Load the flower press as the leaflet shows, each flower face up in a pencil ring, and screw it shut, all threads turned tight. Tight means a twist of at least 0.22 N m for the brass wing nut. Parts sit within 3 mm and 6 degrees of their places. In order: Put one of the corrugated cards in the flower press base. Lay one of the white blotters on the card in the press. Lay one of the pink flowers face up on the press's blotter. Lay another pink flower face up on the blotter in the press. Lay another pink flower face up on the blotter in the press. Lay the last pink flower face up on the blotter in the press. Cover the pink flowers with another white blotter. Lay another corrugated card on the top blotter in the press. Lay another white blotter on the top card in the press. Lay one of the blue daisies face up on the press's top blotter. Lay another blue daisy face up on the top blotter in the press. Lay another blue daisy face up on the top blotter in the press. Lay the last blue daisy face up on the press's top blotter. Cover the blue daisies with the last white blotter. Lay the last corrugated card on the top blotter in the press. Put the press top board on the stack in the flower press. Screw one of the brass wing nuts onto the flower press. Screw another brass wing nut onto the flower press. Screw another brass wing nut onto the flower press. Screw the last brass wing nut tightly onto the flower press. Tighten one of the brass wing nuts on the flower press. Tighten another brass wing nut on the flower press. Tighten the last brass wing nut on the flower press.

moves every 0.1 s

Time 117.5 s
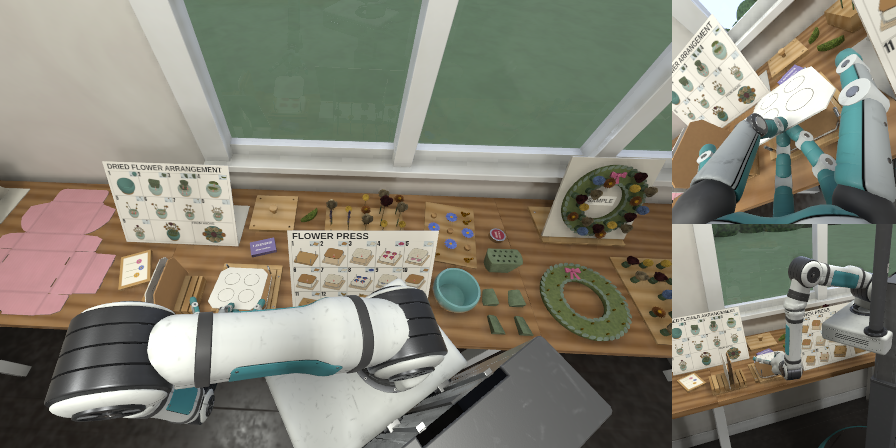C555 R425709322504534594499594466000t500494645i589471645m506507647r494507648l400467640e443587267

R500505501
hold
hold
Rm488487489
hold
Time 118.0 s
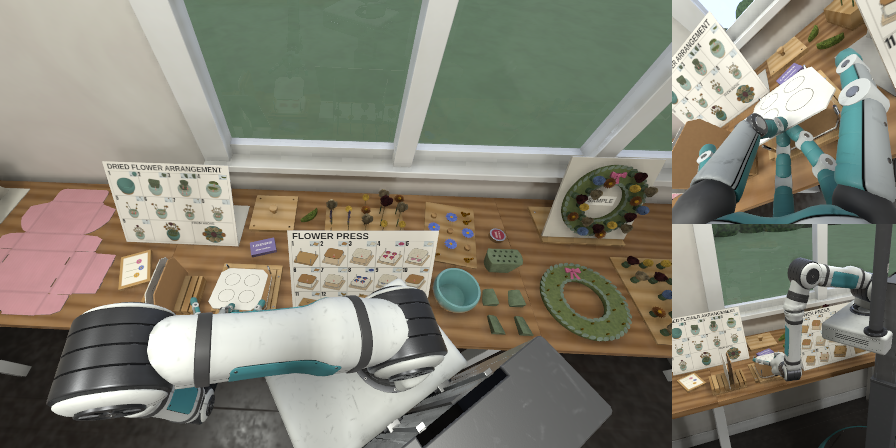C555 R425710322505534594498594466000t500494645i589471645m506507647r494507648l400467640e442588267

hold
R501507505
R502515510
R502518512500499500500
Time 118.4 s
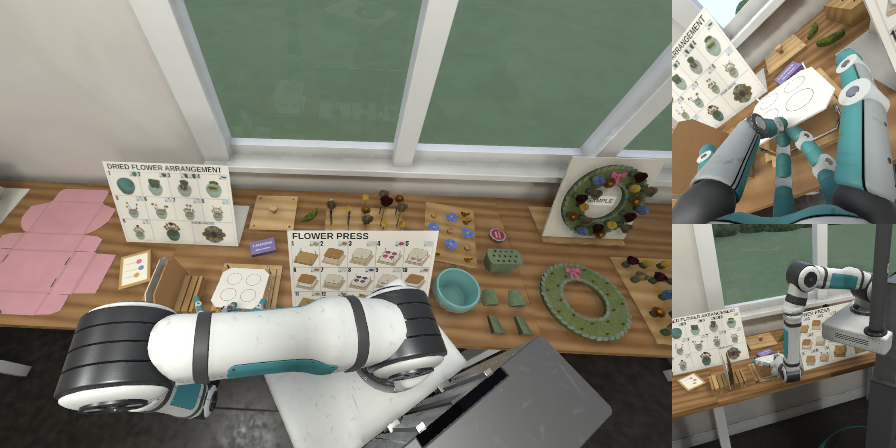C555 R425714325505534594499594466000t500494645i589471645m506507647r494507648l400467640e441591268

R501517510
R501515507
R501513505500500501500t500508496m491490492r508492494
R502508503t500503499m497497498r503497498
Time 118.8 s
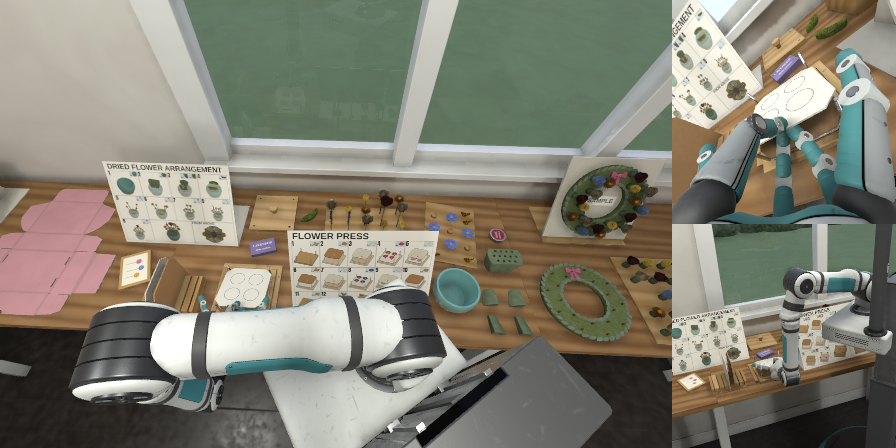C555 R425720327504534594498594466000t500494645i589471645m506507647r494507648l400467640e438598271

Rt500499500m500501500r499500500
R501500500
Rt500499499m500500499r500500499
Rt500499499m500500499r500500499
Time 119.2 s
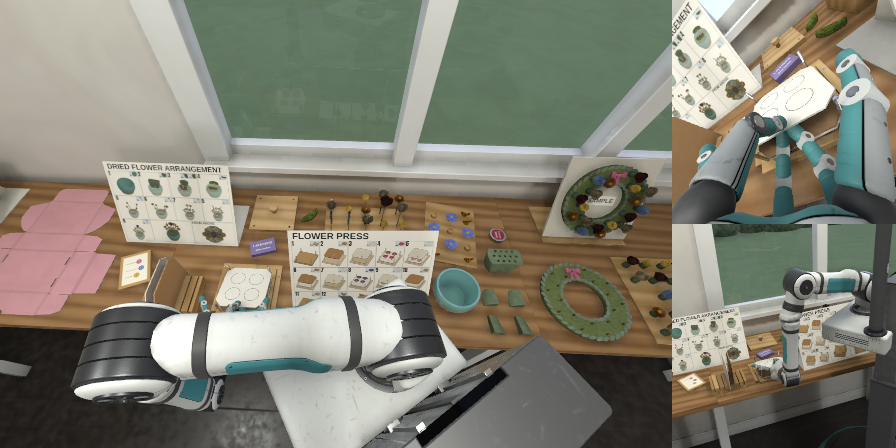C555 R425721328504534594498594466004t500492645i589471645m507509648r492508648l400467640e438599271

R501500499t500497499m502502499r499502499
R501505498t500494500i508498496m502503499r498504499l496499497
R501509496t500495501i513496492r499503499l493498495
R501508493i513496492l493498494
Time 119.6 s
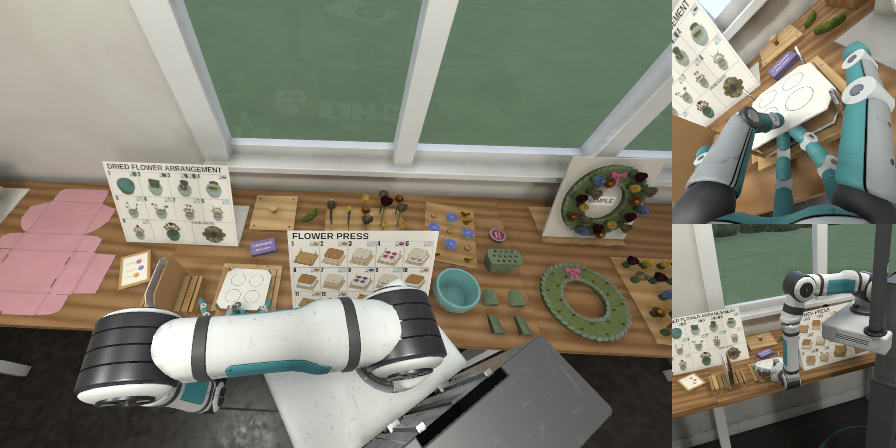C555 R425724326504534594498594466012t500486646i598468641m509511647r491511647l396466637e438601270

R501505491i513496491l493498494
R500504490t500500501i511496491l493498494
R500504489i509497493l494498495
R501503487i506498495r501500500
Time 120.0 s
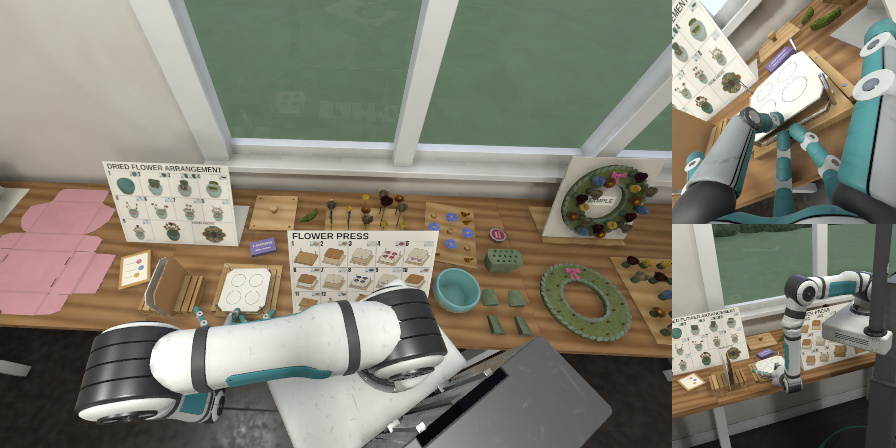C555 R425726322504534594498594466013t500486647i611464631m509512647r491512647l388464630e438603266

R501502487
R501500491m499500500
hold
Rl500500499
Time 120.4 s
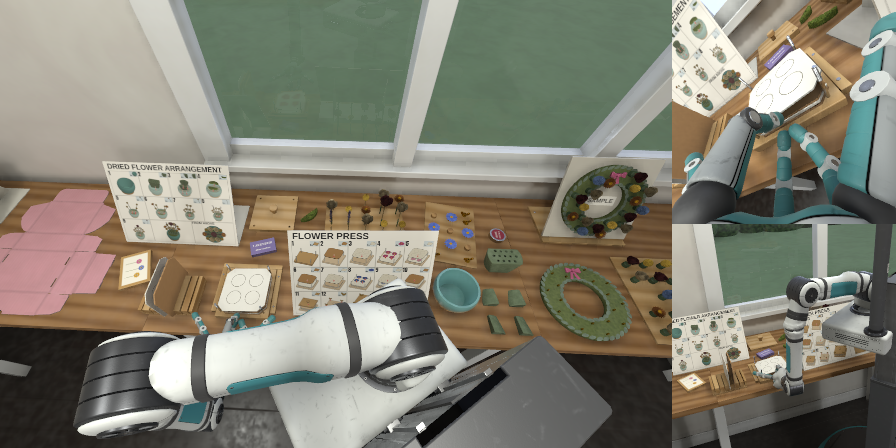C555 R425726319504534594498594466012t500486647i613463629m508512647r492512647l388464630e438604263

hold
hold
R501494504
R501488508l498499498
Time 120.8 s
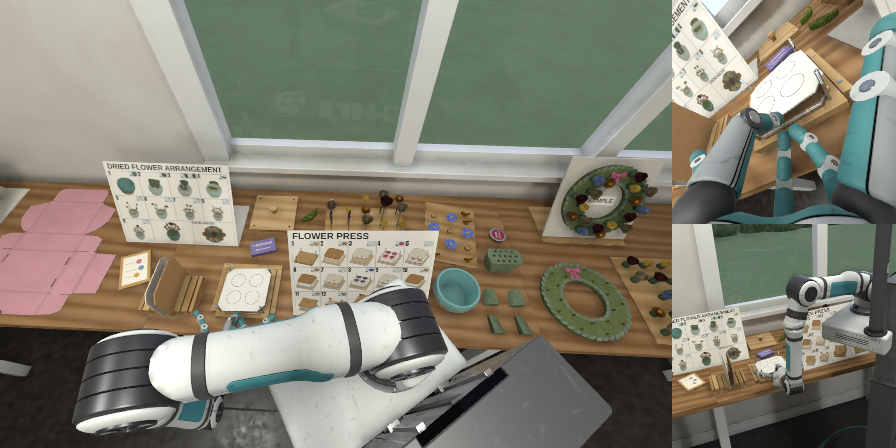C555 R425725320504534594498594466012t500486647i613463629m508512647r492512647l391465633e438603264

R501490509l498499498
R501495508
R501499507l496499496
R501499505
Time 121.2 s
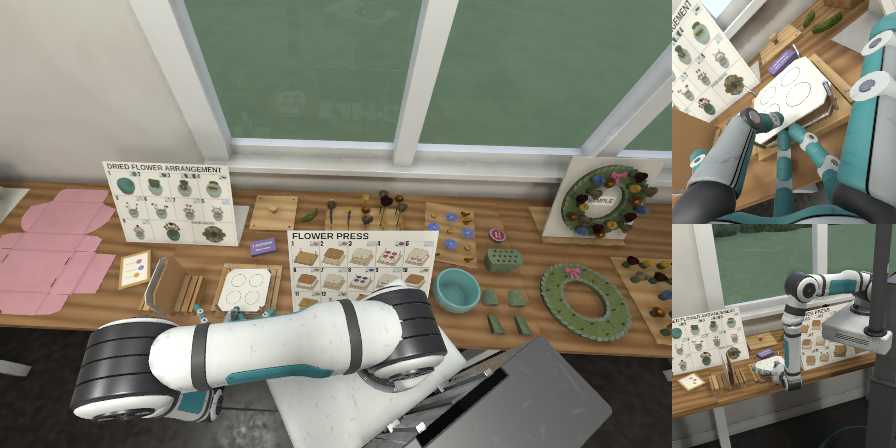C555 R425723323504534594498594466012t500486647i613463629m508512647r492512647l392465633e438601267

R501499499
R501499492
R501499489
R501499489
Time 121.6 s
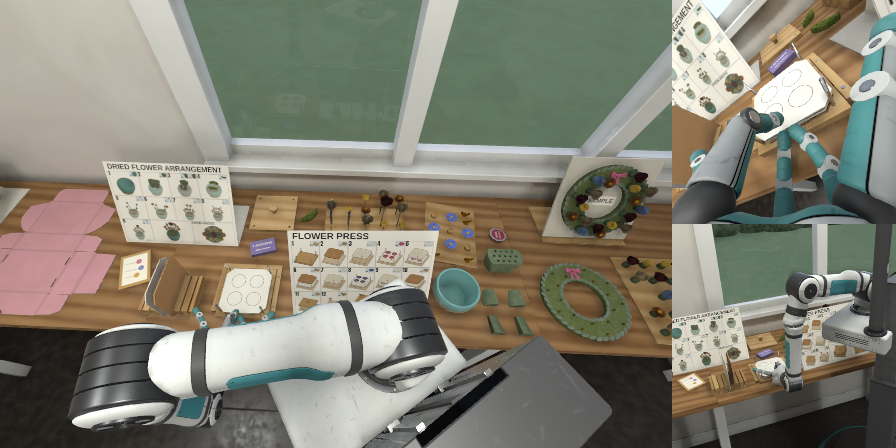C555 R425723320504534594498594466012t500486647i613463629m508512647r492512647l391465633e439601265

R501500493
hold
hold
hold
R501486500501500503500t500497500m502502500r498502500
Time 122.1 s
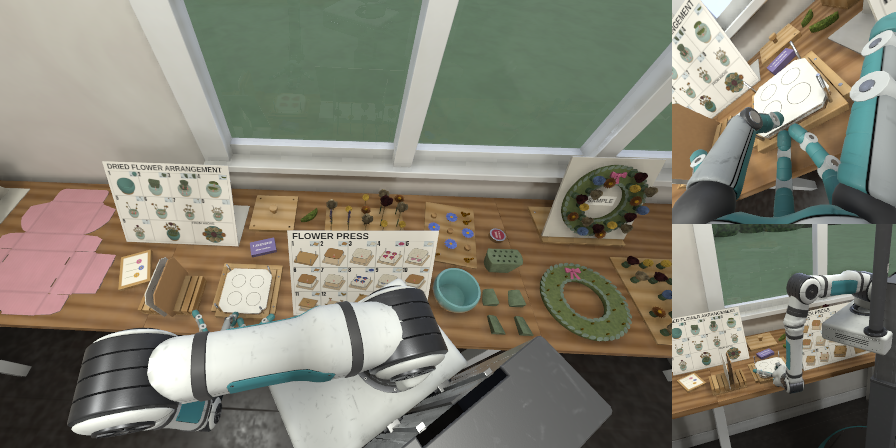C555 R425723319504534594498594466012t500486647i613463629m508512647r492512647l391465633e439601263

R502472501502501507500t500493500m504505500r496505500
R504467512504504515500t500490500m506508500r494508500
R505468526507507523500t500489500m507509500r493509500
R504471535507509526500t500491500m506508500r494508500
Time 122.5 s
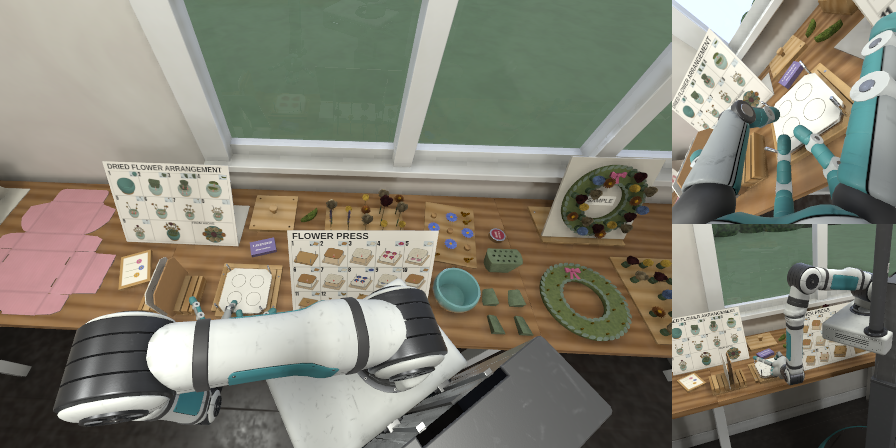C555 R425710324502529596476593472030t500476647i613463629m513518646r487518647l391465633e441592267

R504474539506509527500
R505477543506511526500
R506479546506514525500
R507482549505516524500
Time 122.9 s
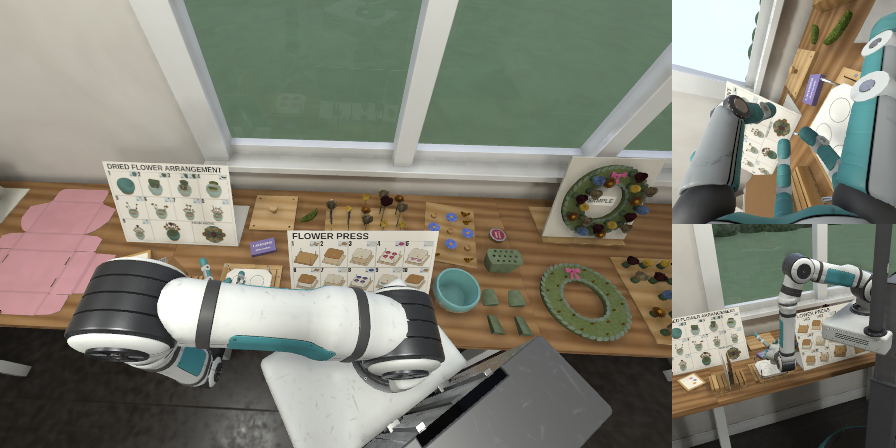C555 R427700342509523597439578487042t500471647i613463629m517523646r483523647l391465633e441586282

R509484551504517522500
R512486553504518521500
R515486554504520520500
R519487553503521519500
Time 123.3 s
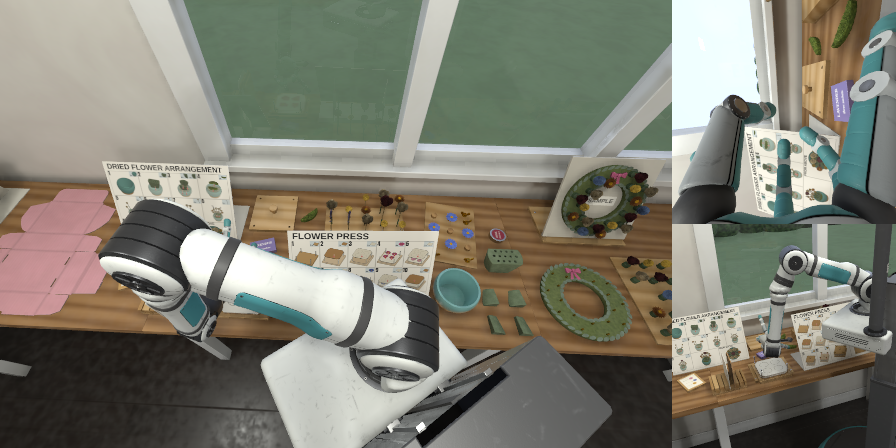C555 R433694365529523593417554512042t500471647i613463629m517523646r483523647l391465633e445583300

R523488552503522518500
R526488550503523518500
R528487548503523517500
R530488545502522517500
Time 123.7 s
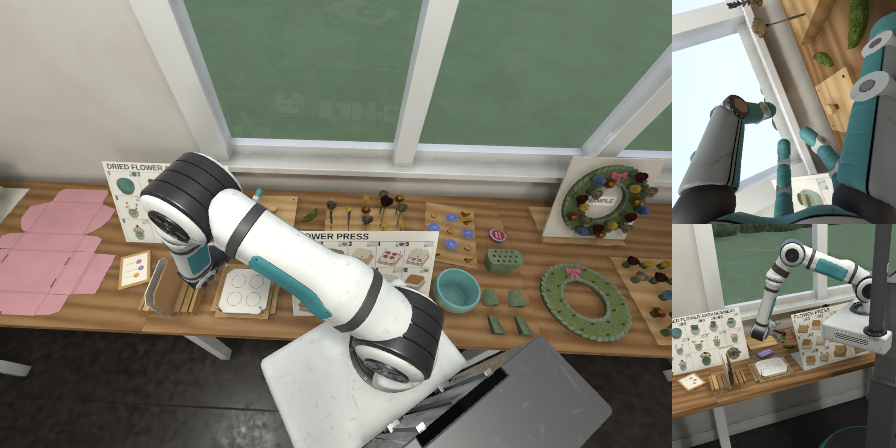C555 R444689387552530580415530544042t500471647i613463629m517523646r483523647l391465633e453579316

R532488543502522517500
R534487540502523517500
R535487536502523517500
R535487533502523518500
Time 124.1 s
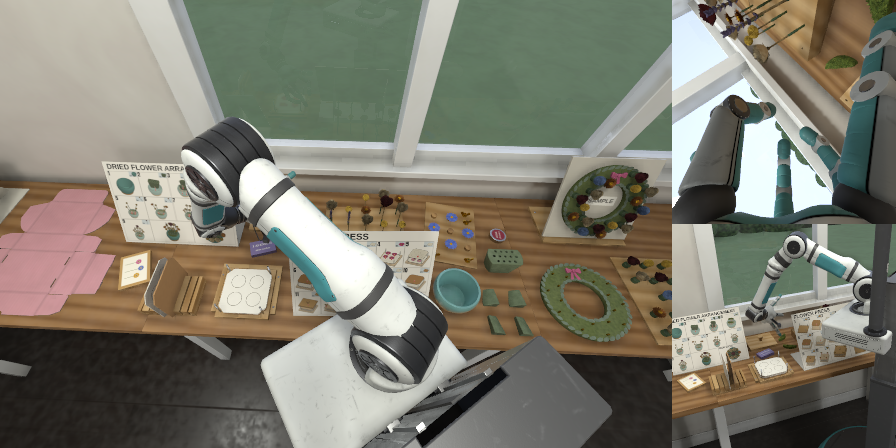C555 R458685404567543561430508571042t500471647i613463629m517523646r483523647l391465633e464575329

R535487530503522518500
R536485527503522517500
R536485525503522518500
R537485522504522518500
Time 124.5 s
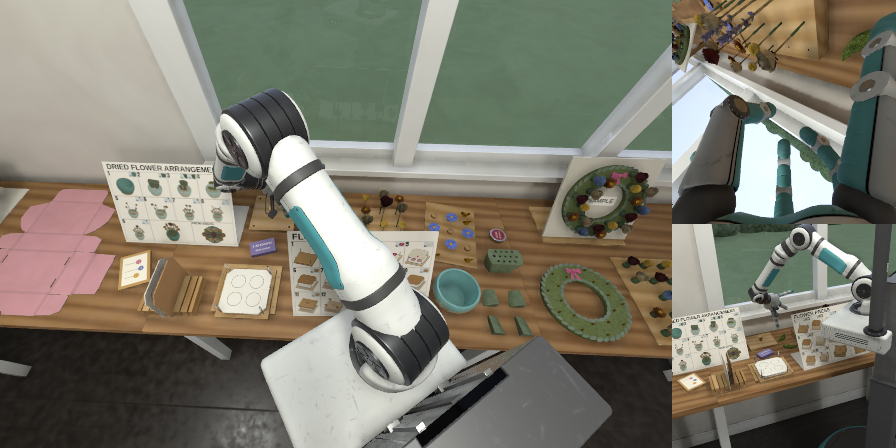C555 R473680415570560539459489590042t500471647i613463629m517523646r483523647l391465633e476569336

R537485519505522518500
R538485516505522518500
R538484515505522517500
R539485512505523516500
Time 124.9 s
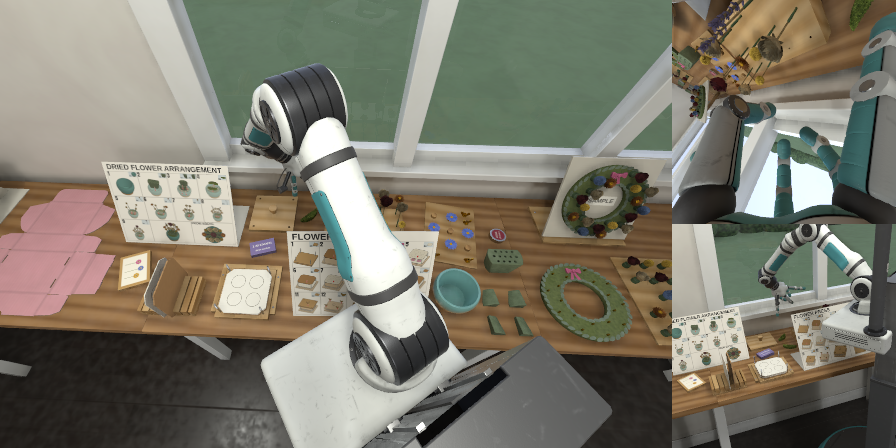C555 R489674422562575522495475597042t500471647i613463629m517523646r483523647l391465633e490563340

R541486510506523516500
R543486507507523516500
R544487505507524515500
R547489502507524514500
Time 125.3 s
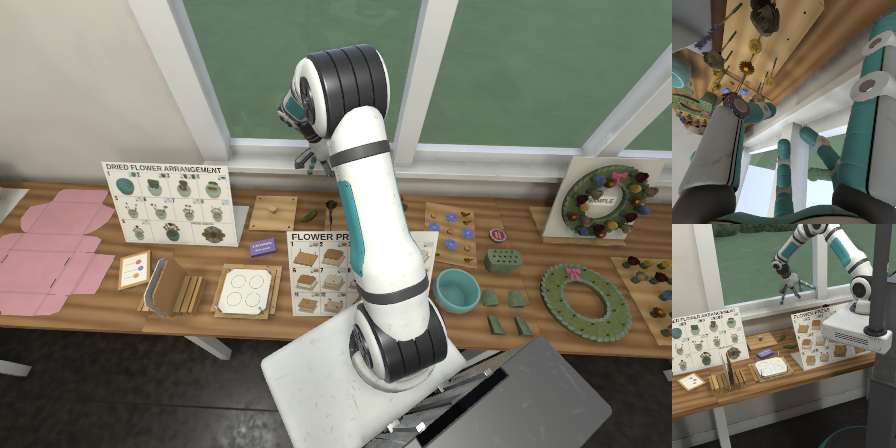C555 R504669425550586512531470590042t500471647i613463629m517523646r483523647l391465633e503556339

R549491499507525512500
R551493496506525511500
R553497493506526511500
R556500490506527509500
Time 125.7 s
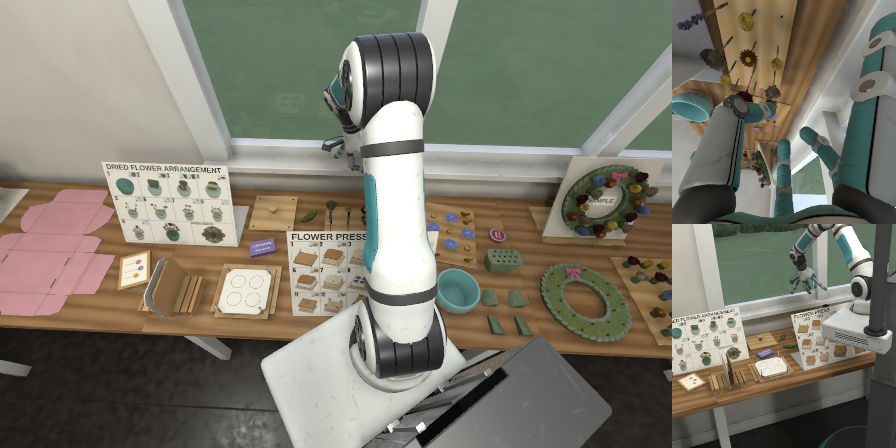C555 R525667425537593504567471569042t500471647i613463629m517523646r483523647l391465633e516552337

R557503487505527508500
R558508484505527507500
R559511483505527506500
R559515480503528505500
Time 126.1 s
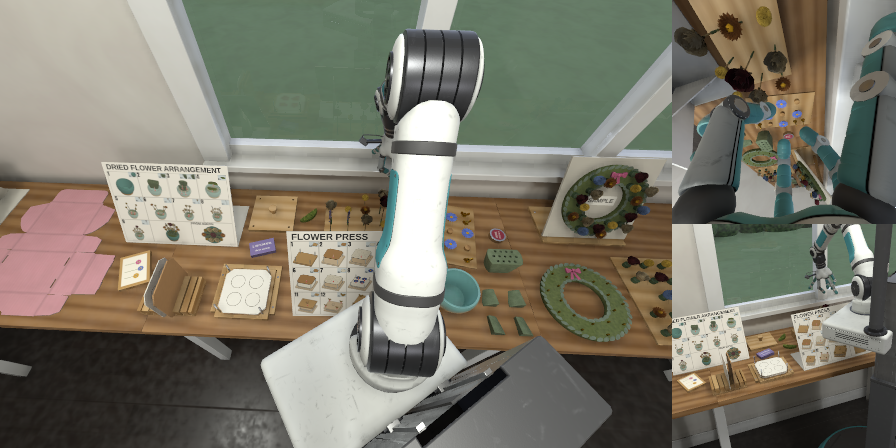C555 R552670418524597498593477528042t500471647i613463629m517523646r483523647l391465633e528551336

R559518479503528504500
R558522479503528503500
R557526479503528503500
R555529479502528503500
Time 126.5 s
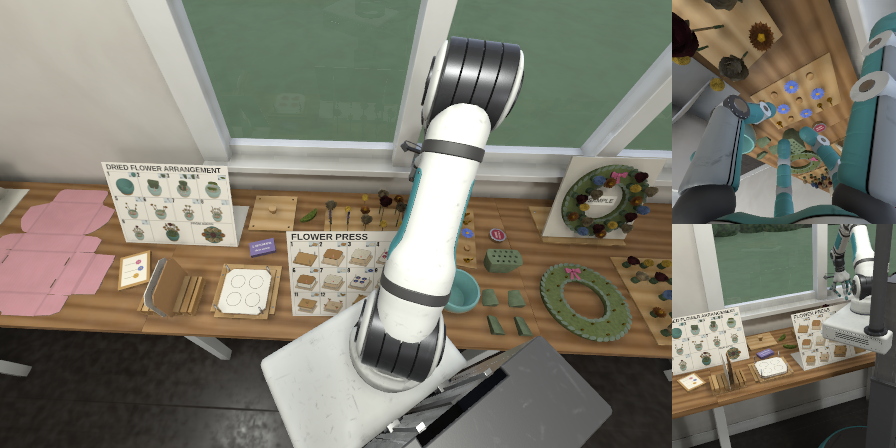C555 R577680409516598493597483485042t500471647i613463629m517523646r483523647l391465633e541555338

R553532480502528503500
R551535482503528503500
R548537485504528502500
R545540489504528502500
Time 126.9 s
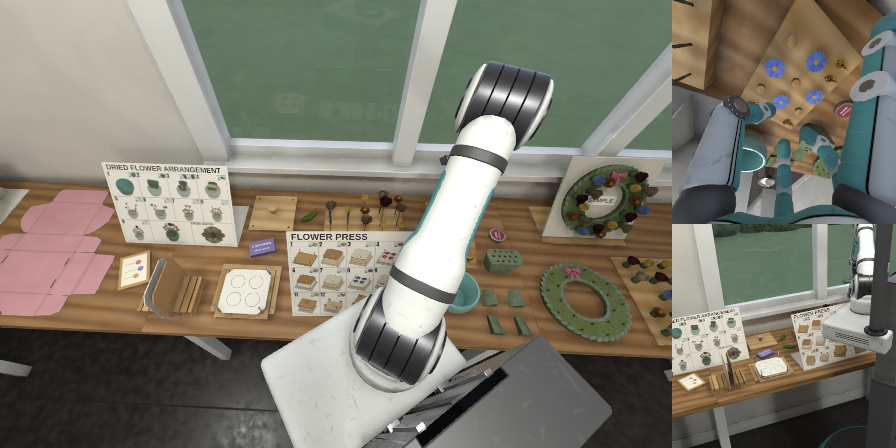C555 R599696402508599492583489445042t500471647i613463629m517523646r483523647l391465633e556565341

R541542493504528502500
R538544497505528502500
R533544500505527502500
R526539503505524501500
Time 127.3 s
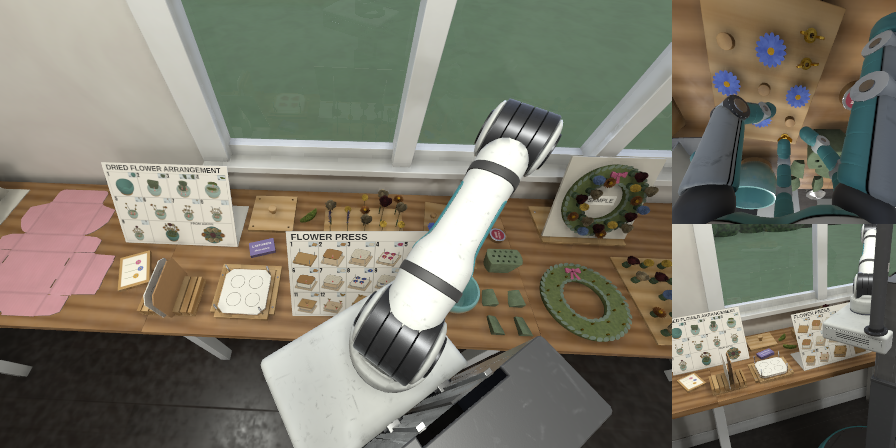C555 R616715400501600496553496415042t500471647i613463629m517523646r483523647l391465633e570582344

R519531505505519500500
R510516504503510500500
R502504501
hold
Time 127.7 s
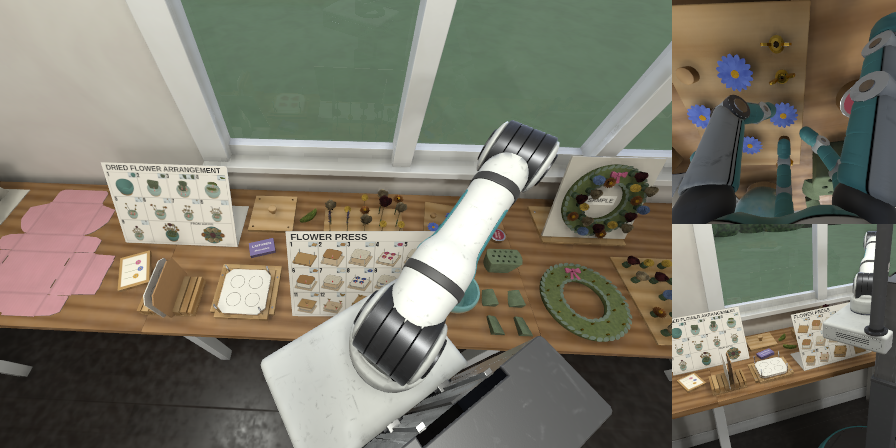C555 R621724402500600500537500407042t500471647i613463629m517523646r483523647l391465633e574590345

hold
hold
hold
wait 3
R498499499
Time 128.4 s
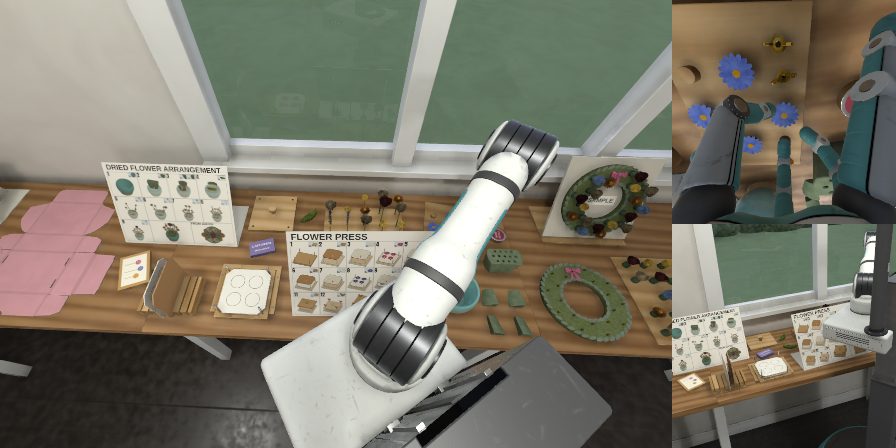C555 R621724402500600500538500407042t500471647i613463629m517523646r483523647l391465633e574590345

hold
R499499499
hold
hold
R500505497501501500500
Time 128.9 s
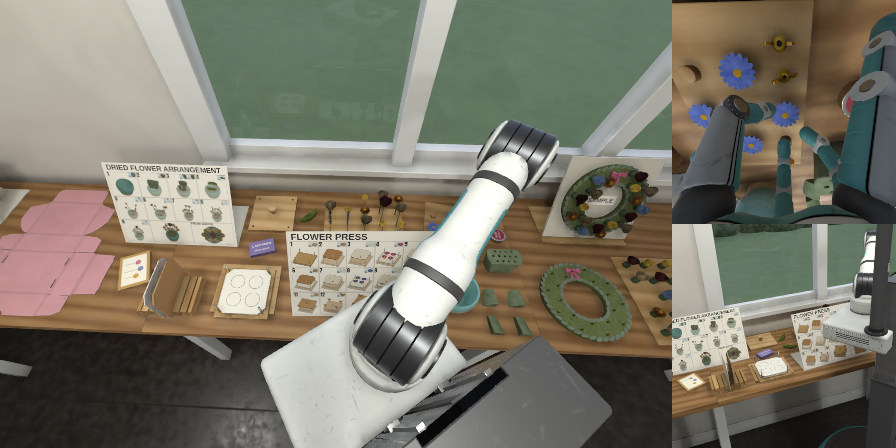C555 R621724402500600500538500407042t500471647i613463629m517523646r483523647l391465633e574589346

R500511496
R499513496
R499511498
R500506499
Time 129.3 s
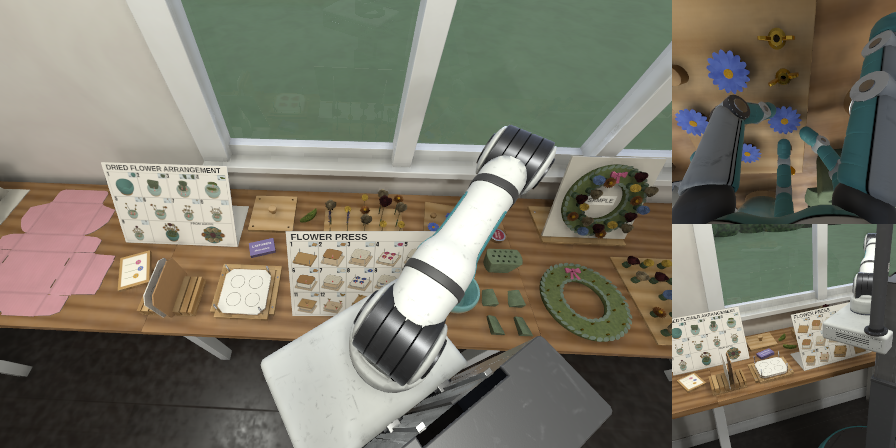C555 R621729401500600501537500407042t500471647i613463629m517523646r483523647l391465633e575593346

R500502499
hold
R499499499
Rt500502500m499499500r501498500
R499500499t500505500m497496500r503496500
R499501499t500509500m495493500r505493500
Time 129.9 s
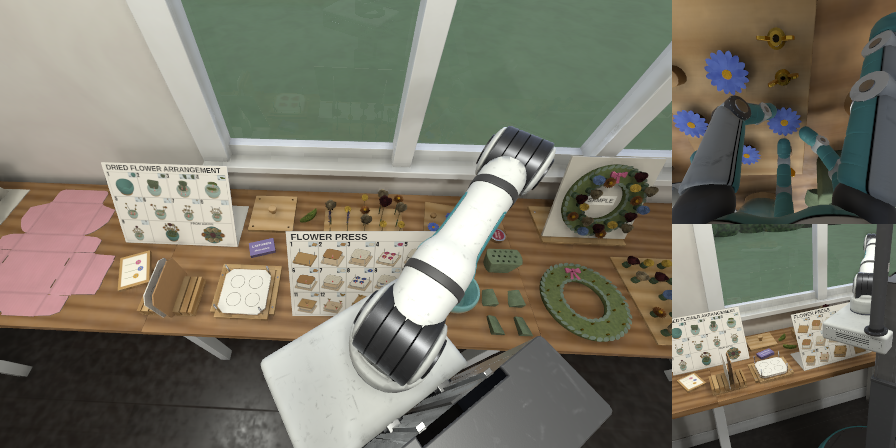C555 R621730401500600501537501407039t500473647i613463629m516522647r484522647l391465633e576593346

Rt500505500m497496500r503496500
Rt500505500m497496500r503495500
Rt500502500r501499500
Rt500504498i499500501m498497498r502497498l497499497
Rt500506497i496501504m497496497r503496497l500499500
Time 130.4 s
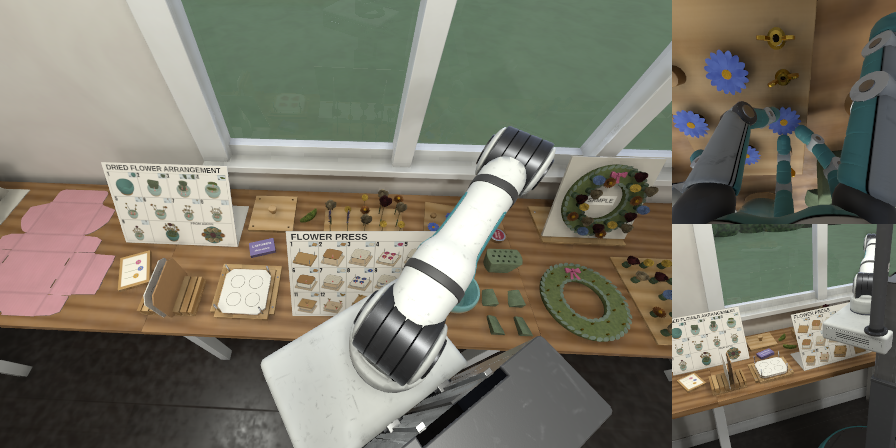C555 R621730401500600501537501407028t500478647i613463629m513518647r487518647l391465633e576593346

R499499499i493502506l503501502
R497488499500499501500i493503506l504501503
R493474499500498501500i494502505
R483459497500497502500i494502505l506502504
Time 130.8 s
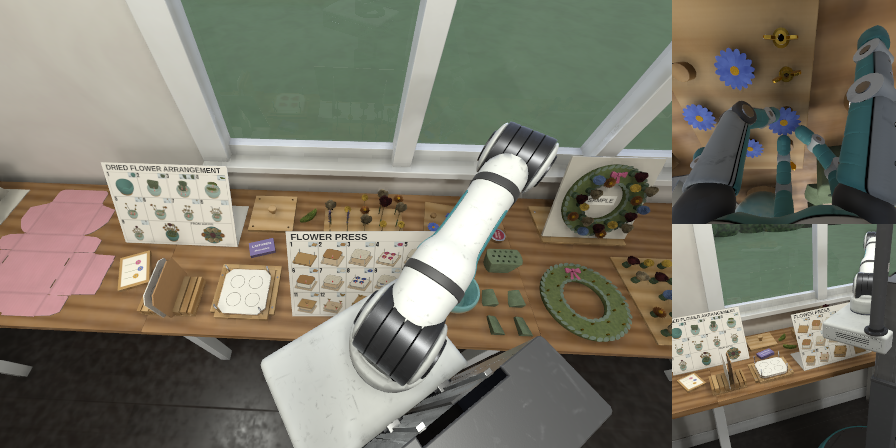C555 R619725401499600501538501408028t500478647i605466636m513519647r487518647l395466636e574589345

R473450494500494503500
R468446492500493503500i498501502l506502504
R466445490501492504500l506502504
R465446488501492504500
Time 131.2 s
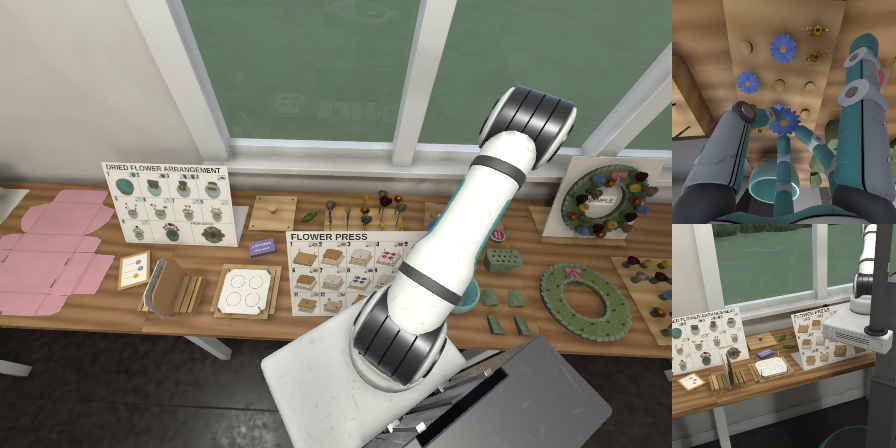C555 R607703398495600501547504412028t500478647i601467639m513519647r487518647l402468641e565569339

R463448487501491503500
R461450486501490503500
R458452485501489503500
R456455484502488502500
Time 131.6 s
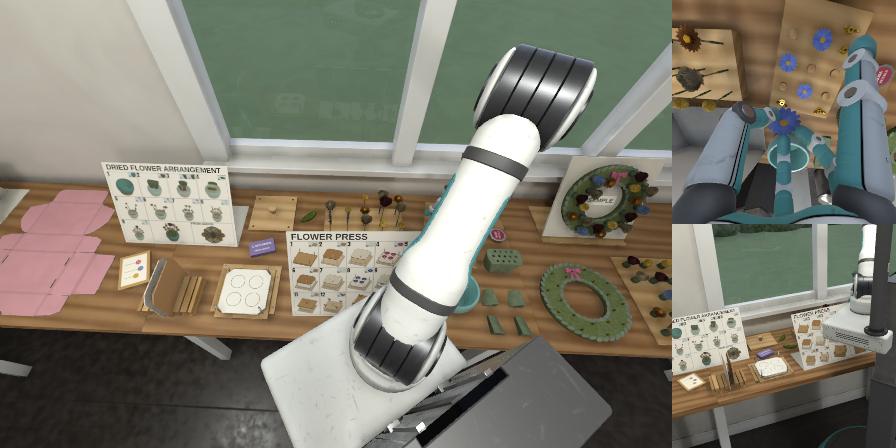C555 R590682393491600503559507420028t500478647i600468640m513519647r487518647l405469643e553551328

R453458483502486501500
R450461482502485501500
R448464483502484501500
R446469483502482501500
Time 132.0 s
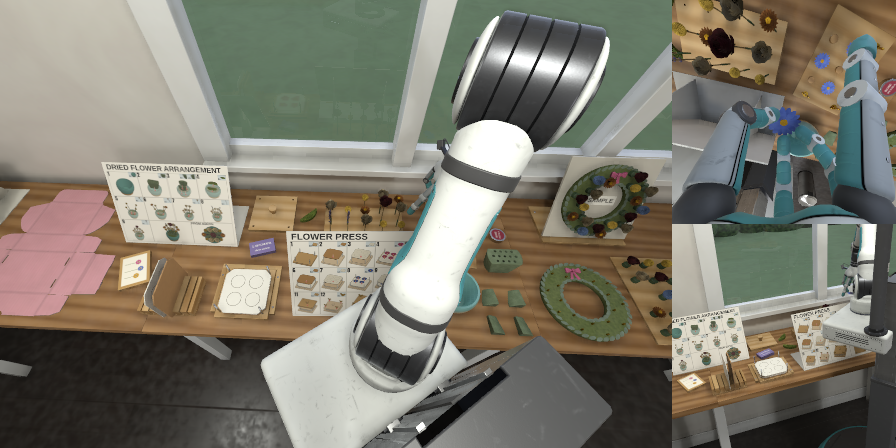C555 R572667387490599504573510432028t500478647i600468640m513519647r487518647l405469643e538539312

R444473482501480501500
R442477482501479500500
R441481482502478500500
R440486481501478500500
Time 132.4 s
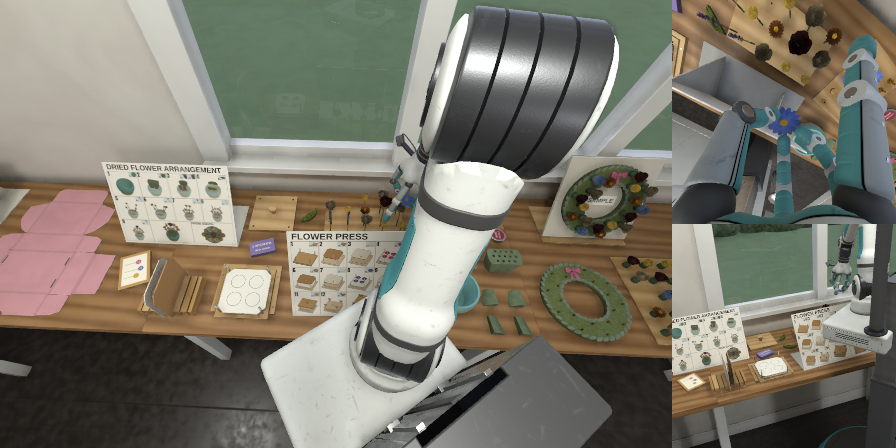C555 R544655379490599504591511461028t500478647i600468640m513519647r487518647l405469643e527533297

R439489481501477500500
R439493481501477500500
R439496480500477499500
R439499479499478499500
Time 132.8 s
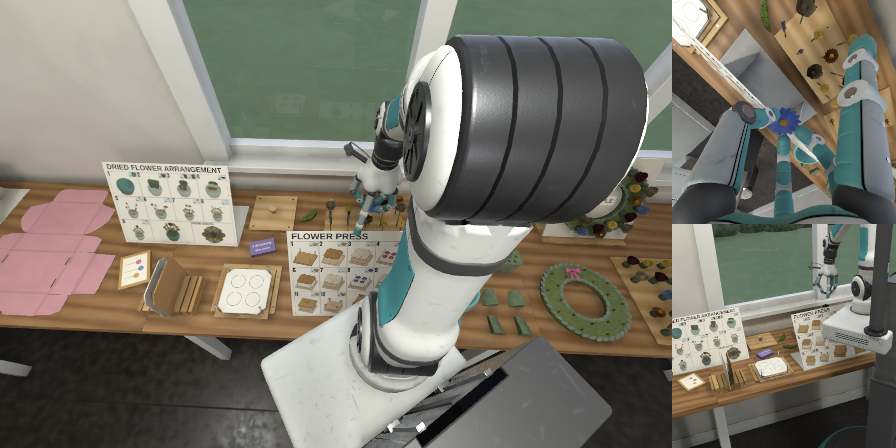C555 R518652371491600502599509494028t500478647i600468640m513519647r487518647l405469643e523532285

R439502479499479499500
R441506478499481499500
R441509476498483499500
R442513475497487499500
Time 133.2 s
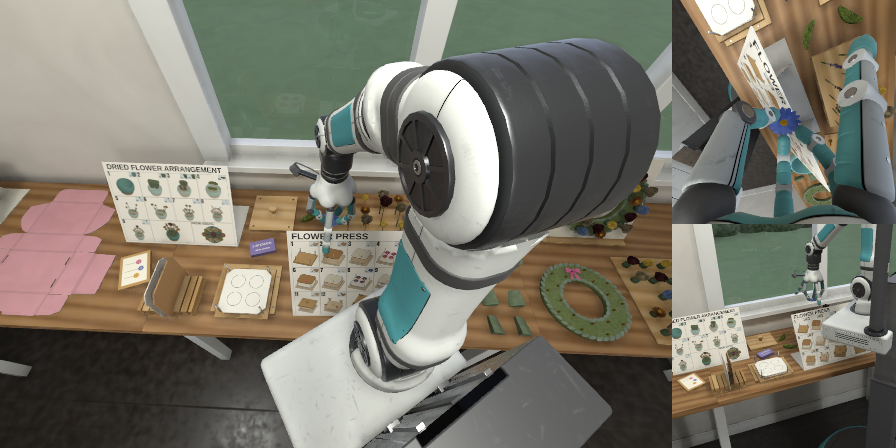C555 R492654361495600498597505522028t500478647i600468640m513519647r487518647l405469643e522532284

R444517475497491498500
R446521475497495498500
R447525475497499497500
R449530476497504496500
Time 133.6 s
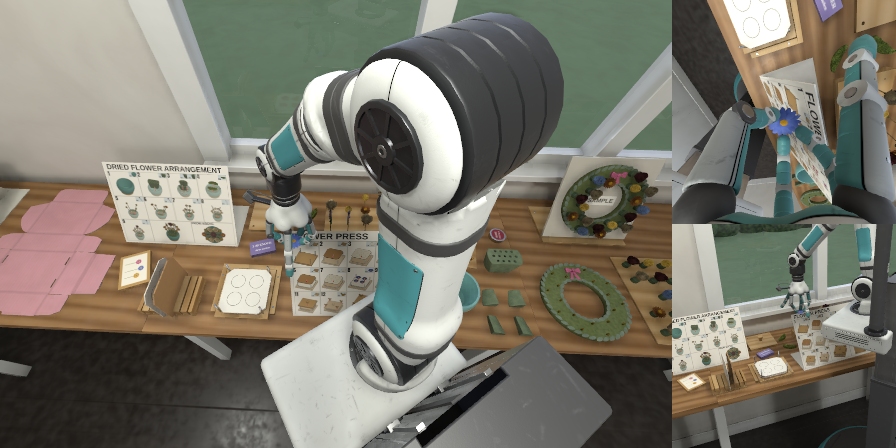C555 R469663350501600494595501530028t500478647i600468640m513519647r487518647l405469643e514533293

R451535478498509496500
R454541481499513497500
R456544485500516497500
R459547489502517498500
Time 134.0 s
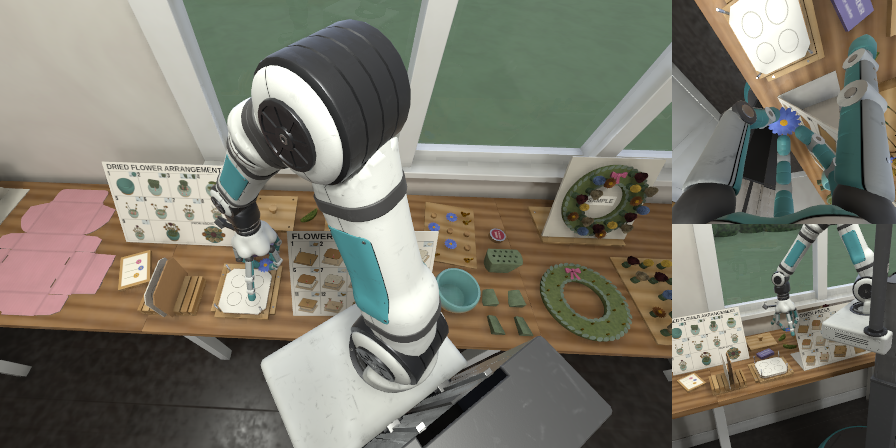C555 R449680341507599492599494513028t500478647i600468640m513519647r487518647l405469643e495539305

R460549492503517499500
R462550494503516501500
R462551495504514502500
R463550496504512503500
